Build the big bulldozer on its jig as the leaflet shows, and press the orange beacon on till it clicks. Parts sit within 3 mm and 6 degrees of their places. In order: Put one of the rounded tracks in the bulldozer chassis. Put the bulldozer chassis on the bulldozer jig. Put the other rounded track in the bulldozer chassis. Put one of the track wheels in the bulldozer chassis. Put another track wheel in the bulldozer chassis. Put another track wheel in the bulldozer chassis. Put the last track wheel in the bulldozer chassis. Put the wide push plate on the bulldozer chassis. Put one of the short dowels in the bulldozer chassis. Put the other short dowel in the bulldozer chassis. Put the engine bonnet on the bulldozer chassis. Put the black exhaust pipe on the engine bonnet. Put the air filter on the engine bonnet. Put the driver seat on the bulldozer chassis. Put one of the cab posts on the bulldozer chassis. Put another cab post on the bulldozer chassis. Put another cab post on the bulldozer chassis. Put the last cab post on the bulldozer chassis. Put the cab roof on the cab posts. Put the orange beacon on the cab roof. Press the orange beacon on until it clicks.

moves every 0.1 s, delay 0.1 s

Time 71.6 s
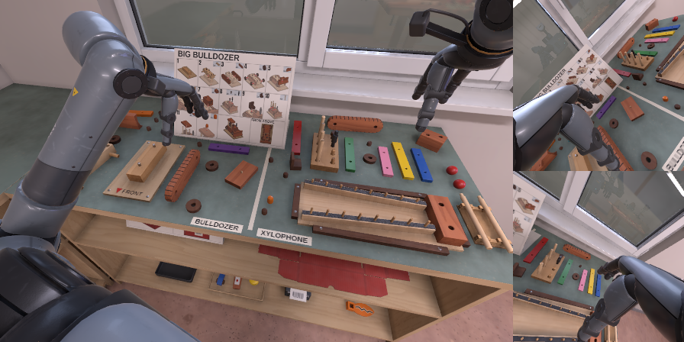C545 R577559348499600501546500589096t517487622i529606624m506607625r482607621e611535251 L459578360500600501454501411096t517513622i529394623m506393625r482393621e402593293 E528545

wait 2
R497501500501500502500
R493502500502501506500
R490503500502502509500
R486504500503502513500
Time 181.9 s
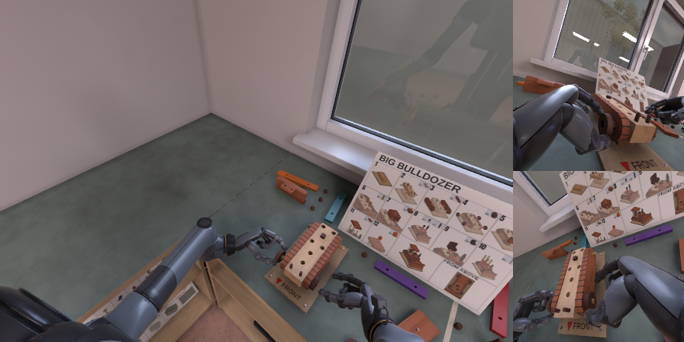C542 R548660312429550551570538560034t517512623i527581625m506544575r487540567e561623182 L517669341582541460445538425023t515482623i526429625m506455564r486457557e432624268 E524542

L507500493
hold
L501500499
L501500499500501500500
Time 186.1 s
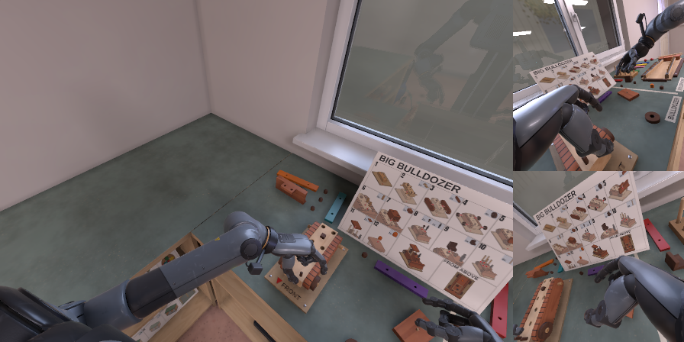C542 R593647292430550551570538560034t517512623i527581625m506544575r487540567e596595165 L535650315534591478407529477037t517491624i527417625m506456575r487460567e420618275 E524542

L517500476515509506500e512506498
L517500476516509505500
L518499475516509505500
L517500475516509505500
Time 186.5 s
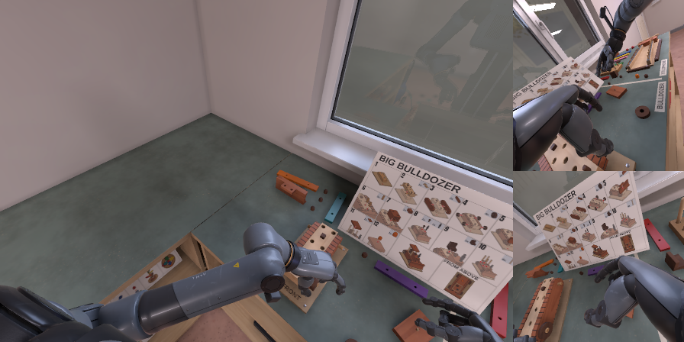C542 R593647292430550551570538560034t517512623i527581625m506544575r487540567e596595165 L542650305524597497403524496037t517491624i527417625m506456575r487460567e425621274 E524542

L517501476516509503500
L516502476517510502500
L516504475517510502500
L516507475516509501500
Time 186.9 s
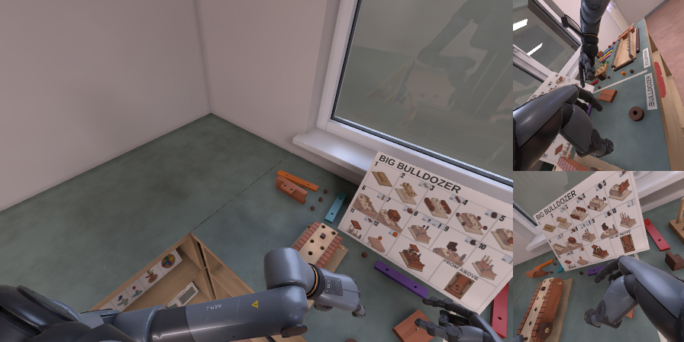C542 R593648292430550551570538560034t517512623i527581625m506544575r487540567e596595165 L549651295521596519403518516037t517491624i527417625m506456575r487460567e431623273 E524542

L515513476516509500500
L514518476516509500500
L512522480513507500500
L509524485510505499500
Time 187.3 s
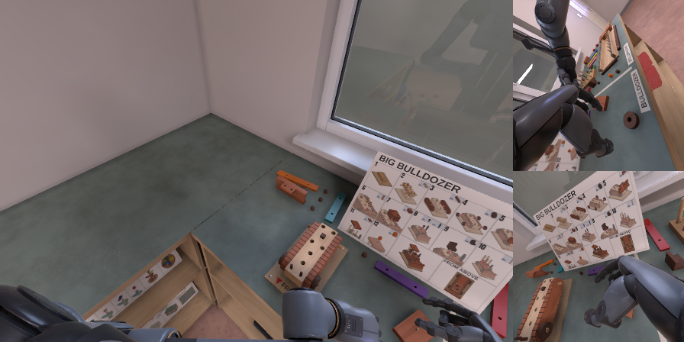C542 R593648292430550551570538560034t517512623i527581625m506544575r487540567e596595165 L556658286523590538406512531037t517491624i527417625m506456575r487460567e435625269 E524542

L505521491507504499500
L502515495503502499500
L501508498501501499500
hold
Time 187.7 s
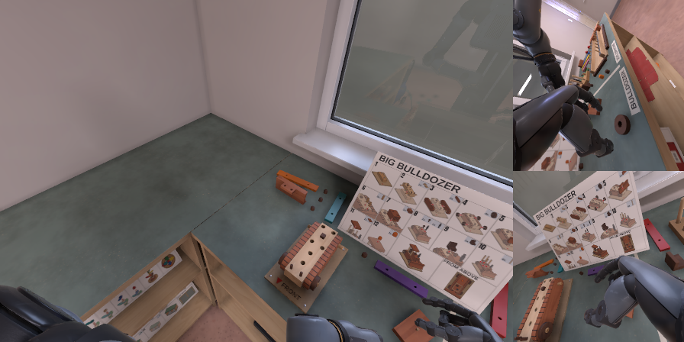C542 R593648292430550551570538560034t517512623i527581625m506544575r487540567e596595165 L558664284526587543407511535037t517491624i527417625m506456575r487460567e435626266 E524542

hold
hold
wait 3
L502506502
L505514504
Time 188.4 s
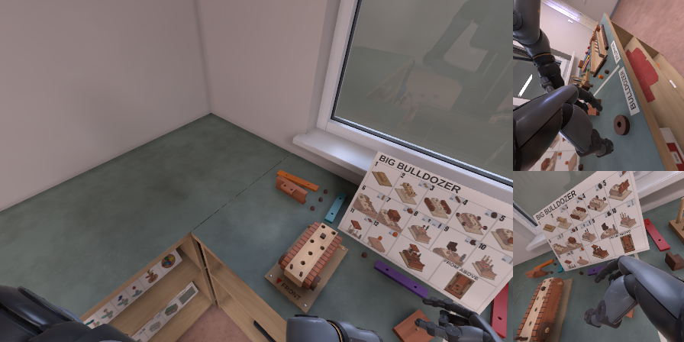C542 R593647292430550551570538560034t517512623i527581625m506544575r487540567e596595165 L558665284526586543407511535037t517491624i527417625m506456575r487460567e436626266 E524542

L504520503
L501523501t500498500i500501500
L500520500
L500513500t500492500i500506499m500500498r500500498
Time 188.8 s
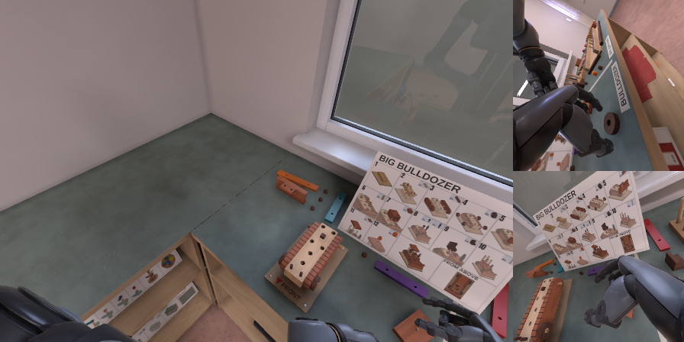C542 R593648292430550551570538560034t517512623i527581625m506544575r487540567e596595165 L559674285526587543407511535036t517490624i527418625m506456575r487460567e437626265 E524542

L499506500t499500500i500500499m500501500r500500501
L499502500t500494499i500506499m500500499r500500499
Lt500502500i500498500m500500501r500500501
Lt500499500i500502500
Lt500497500i500504500
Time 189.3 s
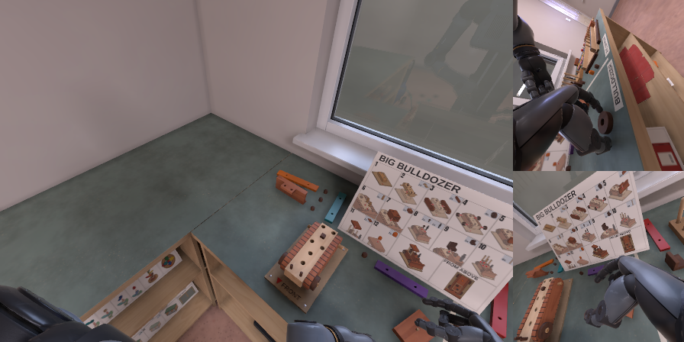C542 R593648292430550551570538560034t517512623i527581625m506544575r487540567e596595165 L559676285526586543407511535030t517486623i526421625m506456574r487460566e437626265 E524542

Lt500496500
Lt500496500i499505500
Lt500496500i500504500
Lt500496500i500504500
Lt500498500i500502500
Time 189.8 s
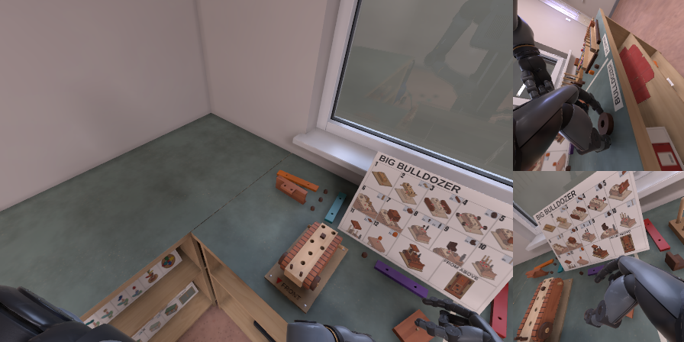C542 R593648292430550551570538560034t517512623i527581625m506544575r487540567e596595165 L559676285526586543407511535024t517482624i526426625m506456575r487460567e437626265 E524542

Lt501493499i500507499m500500498r500500498
Lt501487497i499513497m500500497r500500497
Lt502485497i499514497
Lt502484497i499516496m500500497r500500497
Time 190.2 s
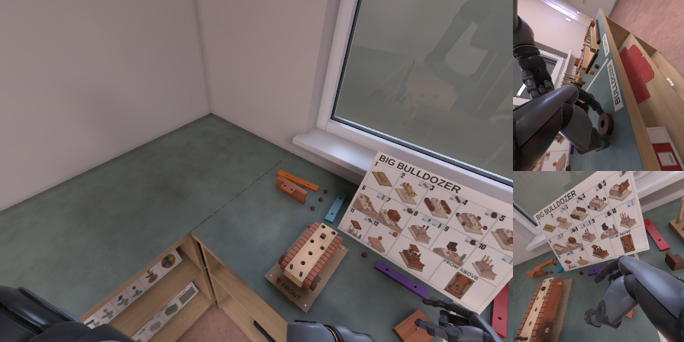C542 R593648292430550551570538560034t517512623i527581625m506544575r487540567e596595165 L559676285526586543407511535022t516480623i526428625m506456573r487460565e437626265 E524542

Lm500500497r500500497
Lm500500497
Lm500500497r500500497
hold
L500499500m500500497r500500497
L501493500
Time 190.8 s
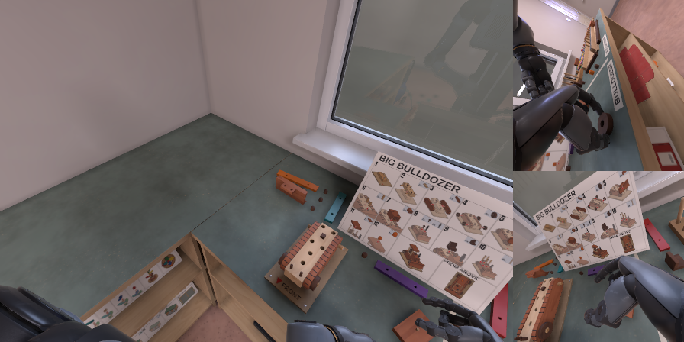C542 R593648292430550551570538560034t517512623i527581625m506544575r487540567e596595165 L559676285526586543407511535021t516480623i526428625m506456568r487460560e437626265 E524542

L501485500m500500497r500499498
L500476501499499501500
L499468504498498501500
L499464507497498501500m500499498r500499499
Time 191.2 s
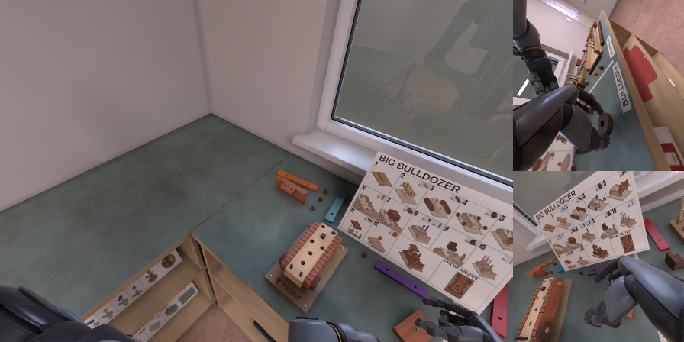C542 R593648292430550551570538560034t517512623i527581625m506544575r487540567e596595165 L559668285525587542407511534021t516480623i526428625m506456565r487459558e437626267 E524542

L499465511495497501500
L498470517492494502500
L496476522490492503500e507499509
L495482526487491503500
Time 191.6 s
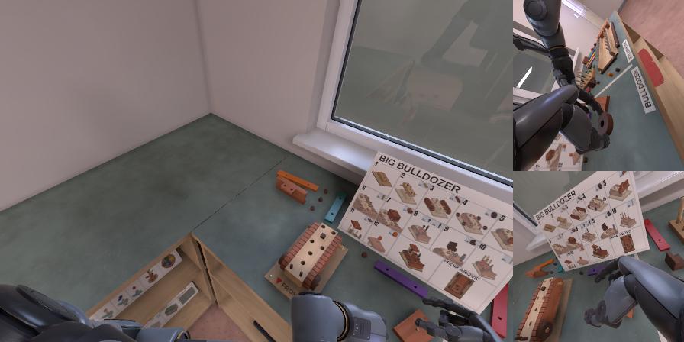C542 R593647292430550551570538560034t517512623i527581625m506544575r487540567e596595165 L558654291521591535404512527022t516480623i526428625m506455563r487458557e439625272 E524542

L494488530485490502500
L494493532485489501500
L493496532485489501500
L493497532485489500500
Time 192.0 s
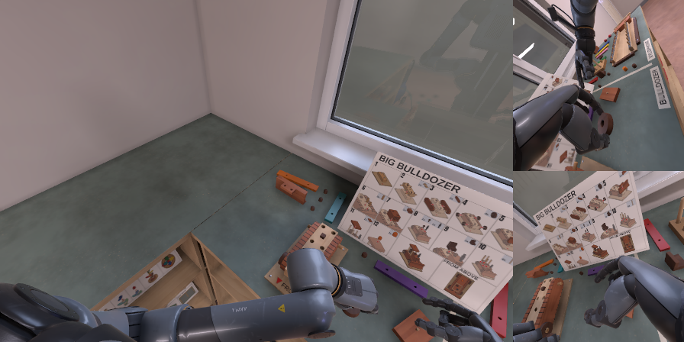C542 R593648292430550551570538560034t517512623i527581625m506544575r487540567e596595165 L555650303515598517401513509022t516480623i526428625m506455563r487458557e441624277 E524542

L493498532485489499500
L492500532485489499500t504484497r500499500
L492500532485489498500
L492500532485489497500e505499505
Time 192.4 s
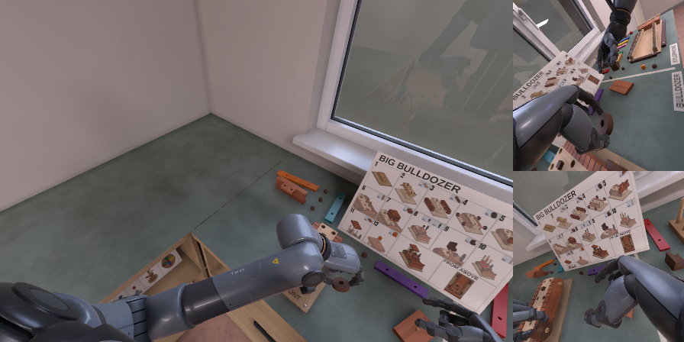C542 R593648292430550551570538560034t517512623i527581625m506544575r487540567e596595165 L552649316515599495402514489022t516480623i526428625m506455563r486457557e442623281 E524542

L492500532485489497500e505499505
L492500532485489496500e504498506
L491500532486489495500e504498506
L491501531486489494500
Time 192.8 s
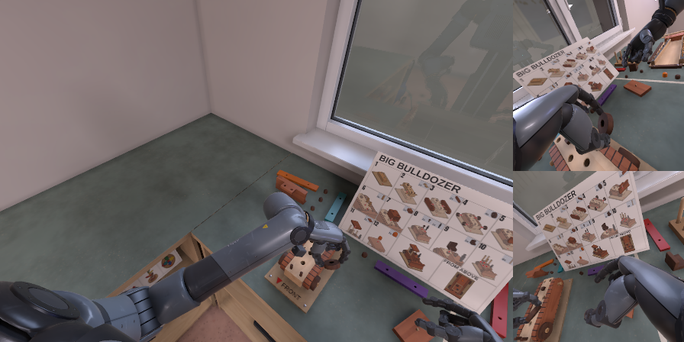C542 R593647292430550551570538560034t517512623i527581625m506544575r487540567e596595165 L548649330523594476406515470022t516480623i526428625m506455563r486457557e444622283 E524542

L491501531486489493500
L491500531487489493500
L491501531487489493500
L491502531487489492500
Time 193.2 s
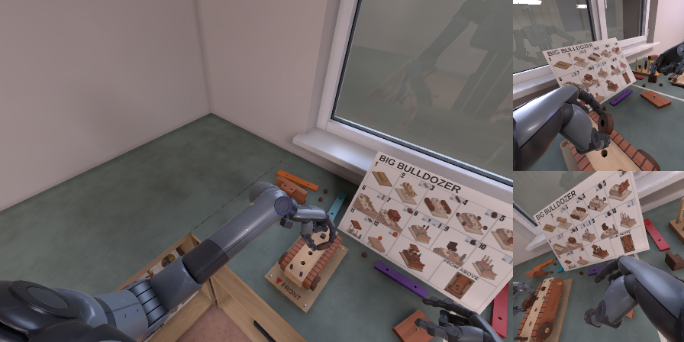C542 R593647292430550551570538560034t517512623i527581625m506544575r487540567e596595165 L545649343538584461414516452022t516480623i526428625m506455563r486457557e446621286 E524542

L491501531488489491500
L490502530488489491500
L490503529489489490500
L491504529490489489500
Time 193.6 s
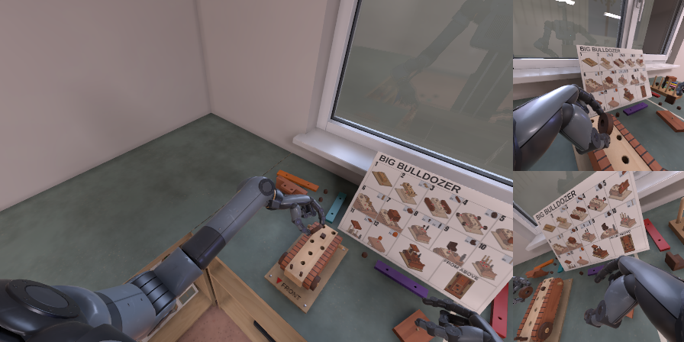C542 R593647292430550551570538560034t517512623i527581625m506544575r487540567e596595165 L542650356555569453425516436022t516480623i526428625m506455563r486457557e448619289 E524542

L491506528490489490500
L492508525491490491500
L493512520493492492500
L495518515495494494500
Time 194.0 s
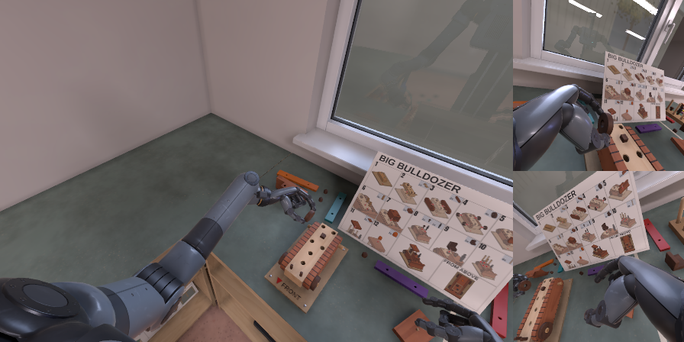C542 R593647292430550551570538560034t517512623i527581625m506544575r487540567e596595165 L539652368571553454438516423022t516480623i526428625m506455563r486457557e452618293 E524542

L497524510497495496500
L500526505499497497500
L502526501499498499500
L502522499
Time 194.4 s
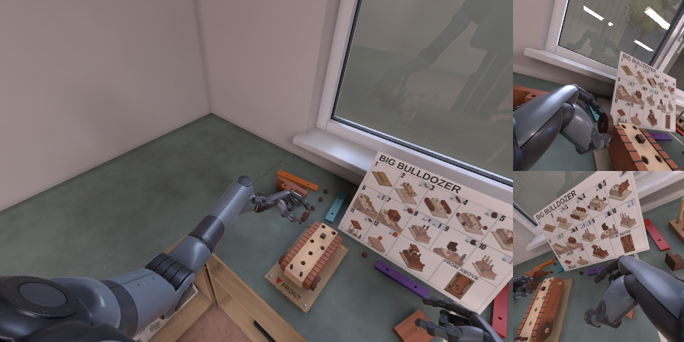C542 R593647292430550551570538560034t517512623i527581625m506544575r487540567e596595165 L538662371577546456444517419022t516480623i526428625m506455563r486457557e458615297 E524542

L501516498500500500500
L501508498
L500503499
hold
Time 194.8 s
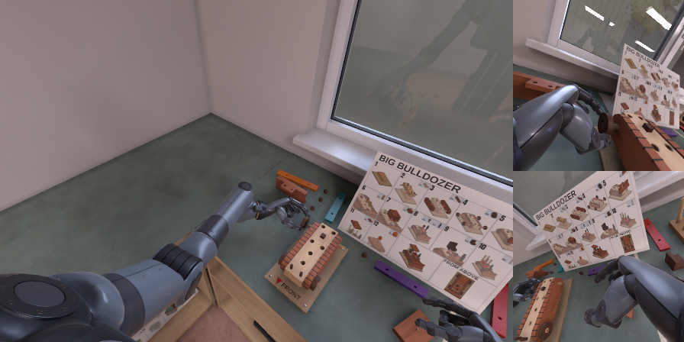C542 R593647292430550551570538560034t517512623i527581625m506544575r487540567e596595165 L539668371577545456444516419022t516480623i526428625m506455563r486457557e460613299 E524542

hold
hold
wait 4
L501501499500502500500
L501502498500503501500
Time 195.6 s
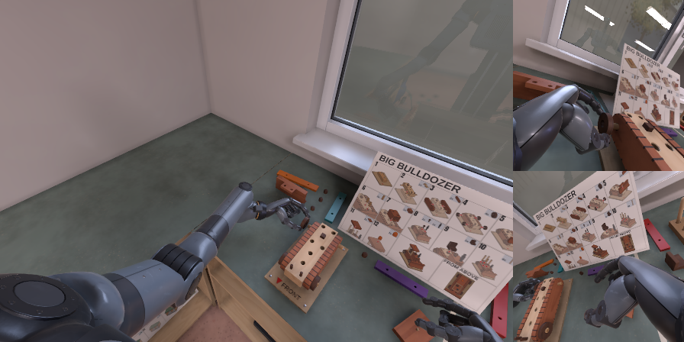C542 R593647292430550551570538560034t517512623i527581625m506544575r487540567e596595165 L539668371577546455444516419022t516480623i526428625m506455563r486457557e460612300 E524542

L503502497
L504501496
L506500495
L506500494
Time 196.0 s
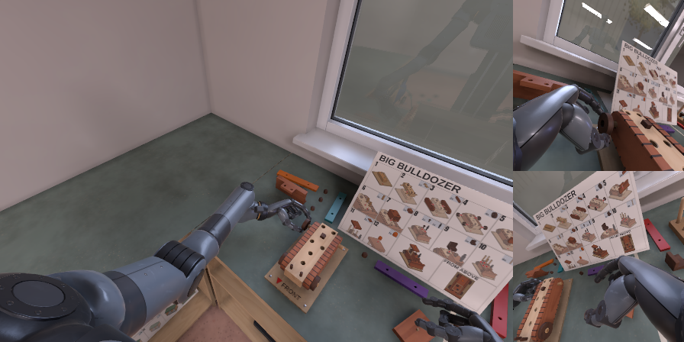C542 R593647292430550551570538560034t517512623i527581625m506544575r487540567e596595165 L540669369576546454442516420022t516480623i526428625m506455563r486457557e461613299 E524542

L506500493
L506500494
L505500496
hold
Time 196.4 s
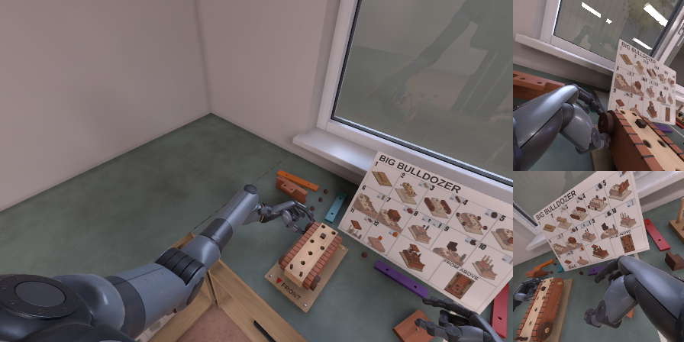C542 R593647292430550551570538560034t517512623i527581625m506544575r487540567e596595165 L543669367576546454442516420022t517480623i526428625m506455563r486457557e461614297 E524542

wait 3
Lt501492499i499508499
Lt500501500i500501500
Li500499500
Lt500502500i500499500
Lt500502500i500498500
Lt500503500i500498500
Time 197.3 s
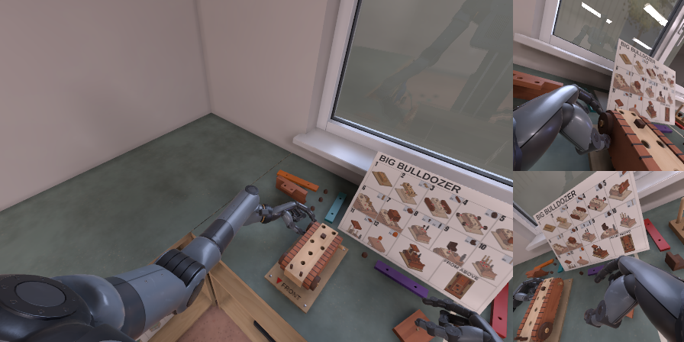C542 R593647292430550551570538560034t517512623i527581625m506544575r487540567e596595165 L543669366576546454442516420026t516482623i526425625m506455563r486457557e461614296 E524542

Li500498500
hold
Lt501502500
Lt501502500
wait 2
R505499498499499498500t500498500i500502500 L496499503t501506500i500496500m500501503r500501503
R510499496498499497500 L492498506t501507500m500502507r500501505
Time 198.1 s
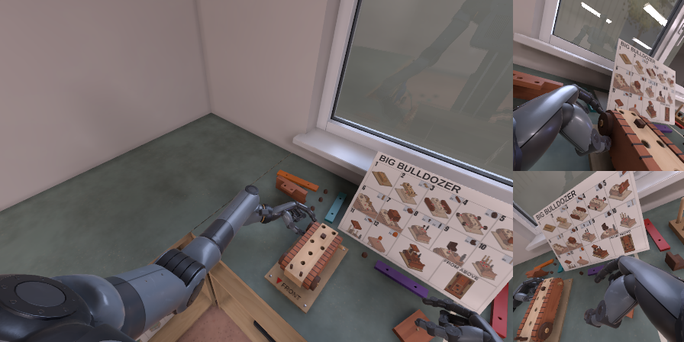C542 R594647292430551550570537561034t517512623i527581625m506544575r487540567e597594165 L543669367576546454442516420030t517486623i526423625m506455563r486457557e461614297 E524542

R518499494496499495500 L491493508t500504500i500496500m500501508r500501505
R525499492493499492500 L492488508t500501500m500501507r500501505
R532499490491498489500 L493482507t500499500m500499505r500501505
R538498488490498487500 L494478505m500500504r500501504
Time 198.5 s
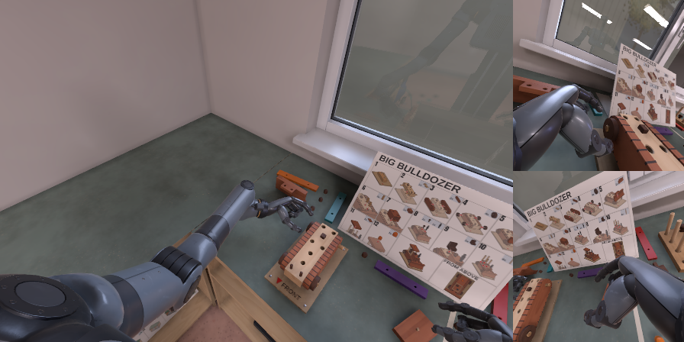C542 R605647288436563543573535558037t517510623i527583625m506544575r487540567e602588165 L539664370576546454442516420035t517490623i527419625m506457572r487459564e458614297 E524542

R542498487489497486500e519473505 L496481503m500499502
R544498486489497486500e519472508 L497487502m500500501
R544498486489498485500e515476507
R543499486489498485500e512480507 L500498501r500500501
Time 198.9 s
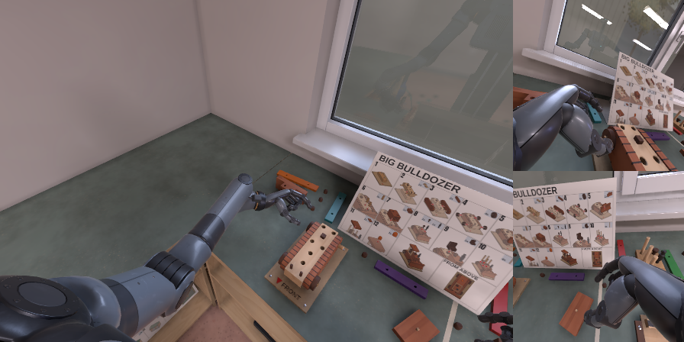C542 R625647282450581529578528556037t517510623i527583625m506544575r487540567e609576168 L538658371576547454442516420035t517489623i527419625m506456574r487459566e455615296 E524542

R543499487489497485500
R543498487489497485500
R543499486489498485500
R543500486489498485500
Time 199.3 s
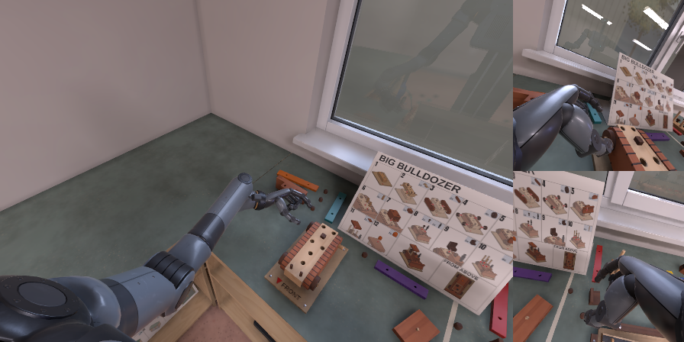C542 R645647275469594513581519555037t517510623i527583625m506544575r487540567e614570172 L538658371576546454442516420035t517489623i527419625m506456575r487459567e456615296 E524542

R543499486489497485500
R543499486489497485500
R542500486489498484500
R542500487490498484500
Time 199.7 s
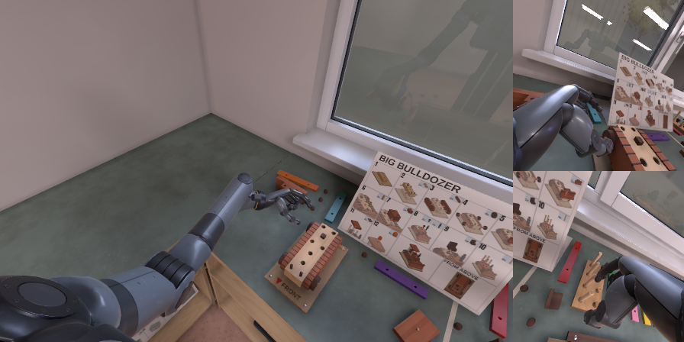C542 R665647268491600496582510556037t517510623i527583625m506544575r487540567e616567176 L538658371576546454442516420035t517489623i527419625m506456575r487459567e456615296 E524542

R543500486490497484500
R543501486490497484500
R542504486490498484500e503509511
R542509486490498485500
